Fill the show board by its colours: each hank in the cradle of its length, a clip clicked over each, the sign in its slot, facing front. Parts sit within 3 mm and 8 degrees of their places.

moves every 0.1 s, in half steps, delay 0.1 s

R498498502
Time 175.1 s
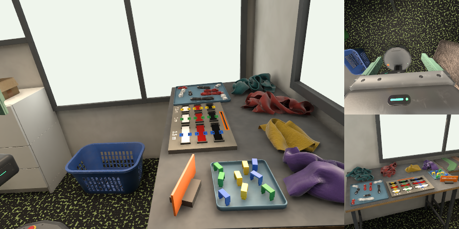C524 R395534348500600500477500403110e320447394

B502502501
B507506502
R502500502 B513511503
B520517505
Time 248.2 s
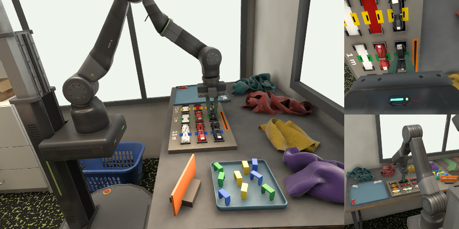C524 R528595464500600500600500495018e466469474

R498504499
R500502500
hold
R498500499
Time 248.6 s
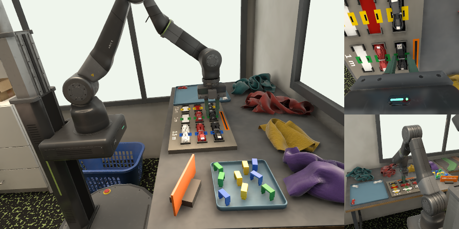C524 R528597464500600500600500494030e467470474

hold
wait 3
R499484502
R500470504
R503460520500504500500
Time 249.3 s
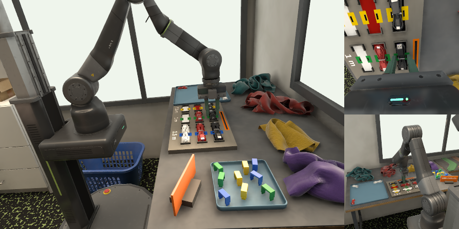C524 R529596464500600500600500494030e466469474

R506458541500510500500
R513466569500514500500
R520480590500514500500
R522494602500516500500
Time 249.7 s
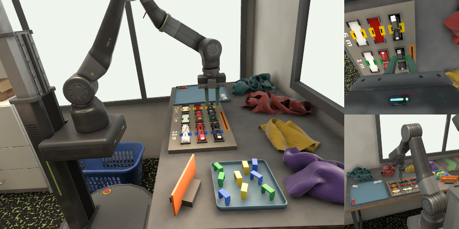C524 R531588473500600500599500488030e462467478

R523498604502518501500
R523498604503516499500
R523498604501516498500
R523498604500516500500
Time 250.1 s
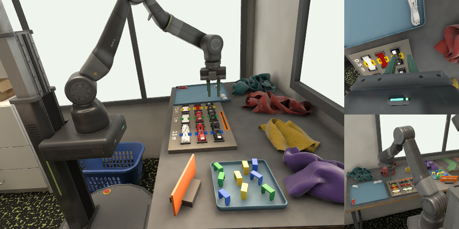C524 R535587493500600500597500477030e464470490

R523500604502516501500
R523500604503516499500
R521498604501518498500
R522498602500518500500
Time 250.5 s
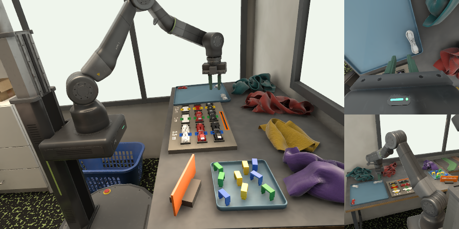C524 R542587520500600500593500464030e467477501

R524498603502516501500
R524498603503516499500
R522498602501516498500
R521500599500516500500
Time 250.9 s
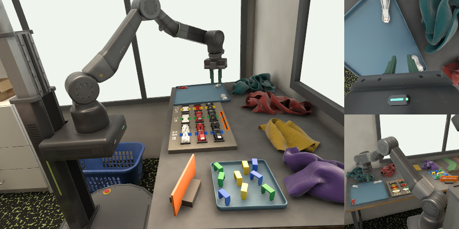C524 R547587543500600500587500451030e470487513

R521502593500516500500
R517504581503516499500
R514504567503514499500
R510502548501510498500
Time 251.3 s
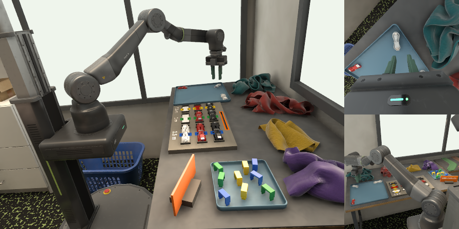C524 R552588564500600499581500441030e473500525

R507502532500508500500
R504500518
R502498507503502499500
R498498499
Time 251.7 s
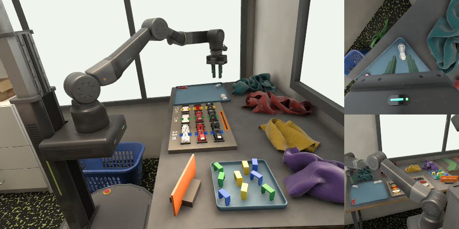C524 R554588572500600499577500436030e474509530

R497498497500500500500
hold
hold
hold
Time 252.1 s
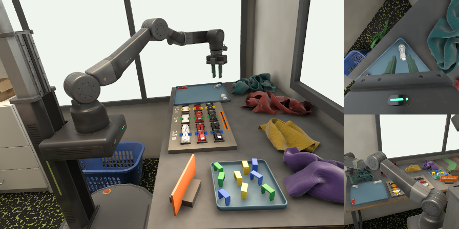C524 R554589573500600500577500436030e474509530

hold
R499496497
hold
hold
R497498497
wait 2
R499502497
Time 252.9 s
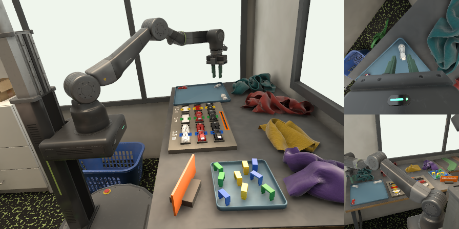C524 R554588572500600500577500436030e474509530

R498508495
R496516492500496500500
R496522492
R496528494500496500500
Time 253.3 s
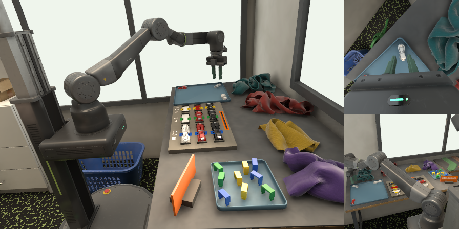C524 R554591572500600500577500437030e475509529

R497530497
R499528497
R499526497501500498470
R496516499
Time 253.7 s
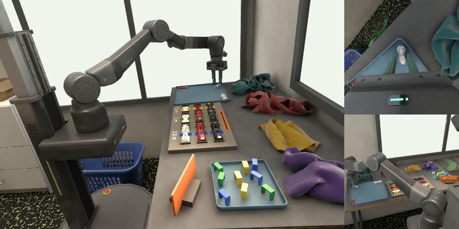C524 R554597571500600500578500438030e475511530

R496506499
hold
hold
hold
